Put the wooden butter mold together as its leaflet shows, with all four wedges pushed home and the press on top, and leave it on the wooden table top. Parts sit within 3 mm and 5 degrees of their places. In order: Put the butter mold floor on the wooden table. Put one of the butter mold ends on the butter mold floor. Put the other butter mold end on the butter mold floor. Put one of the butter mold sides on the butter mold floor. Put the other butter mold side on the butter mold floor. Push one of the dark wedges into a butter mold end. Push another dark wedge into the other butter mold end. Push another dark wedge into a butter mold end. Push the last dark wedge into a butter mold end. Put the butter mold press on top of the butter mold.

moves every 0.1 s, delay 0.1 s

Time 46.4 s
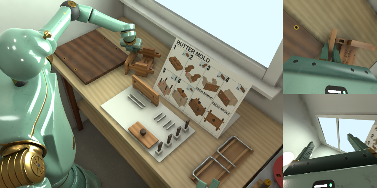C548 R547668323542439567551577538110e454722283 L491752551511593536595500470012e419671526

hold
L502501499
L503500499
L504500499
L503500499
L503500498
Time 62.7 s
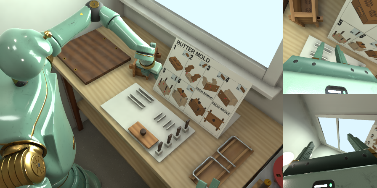C548 R547667323542439567551577538110e454722283 L517731476519593531584500446036e455659505

L523499437499508501500
L529499438499508500500
L532498439499508500500
L533498441499508500500
L533497444499507500500
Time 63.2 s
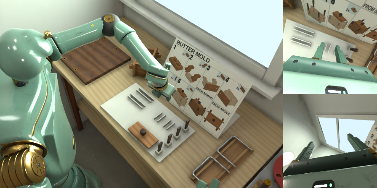C548 R547668323542439567551577538110e454722283 L534730440522594527575501434036e472661479

L530498447499507500500
L526499455499506499500
L521502464499505499500
L516508474499504499500
L510514483
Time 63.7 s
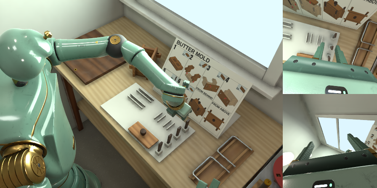C548 R547668323542439567551577538110e454722283 L545733420523594523569501428036e478666454

L506515491
L503513497500501499500
L501507500
L500503501
hold
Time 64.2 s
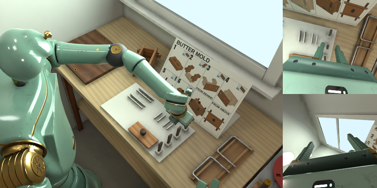C548 R547668323542439567551577538110e454722283 L547737418524594523568500427036e478671450

hold
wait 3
L498507500
L497516500
L496524501
L497527501500500500486
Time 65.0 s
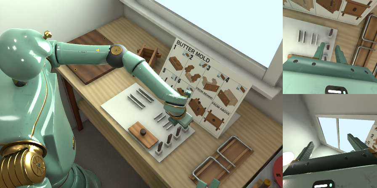C548 R547668323542439567551577538110e454722283 L546742418524594523568500427036e478674450

L498523500
L499515499
L499507500
hold
hold
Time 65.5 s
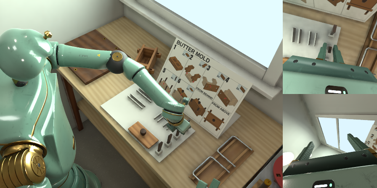C548 R547668323542439567551577538110e454722283 L545751418524594523568501427022e478679449

hold
L500499500500500499478
hold
hold
hold
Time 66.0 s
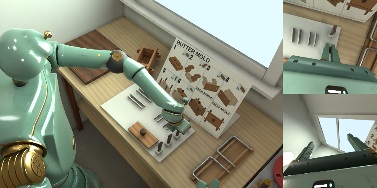C548 R547668323542439567551577538110e454722283 L545751419525594523568500427007e478679450

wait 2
L499490500
L499480500
L498475503500498501500
L496476507500496501500
L493481516500491500500
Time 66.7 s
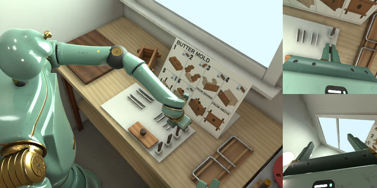C548 R547668323542439567551577538110e454722283 L545742420524594524570500429007e478673452

L487487526501485500500
L480492540501478501500
L474493552501471501500
L470492560501467501500
L467492563501464501500
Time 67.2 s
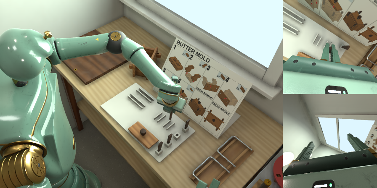C548 R547668323542439567551577538110e454722283 L534736442512594533594500465007e475666471

L467492563501464501500
L467492564501463501500
L467491564501463501500
L467491562501464501500
L467491562502463501500
